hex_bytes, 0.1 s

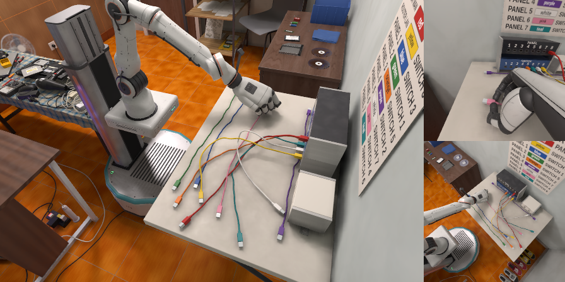R 202 687 843, 39 86 33, 73 -7 -68, 0, tips 24 52 155, 26 82 156, 9 61 96, -14 58 86, -30 58 77. Base. Camera 698, -4 73 68, 100 5 0

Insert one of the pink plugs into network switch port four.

8318027BD800800800FFF8008008008008008008008008008018067F27FF80A7EA800800800
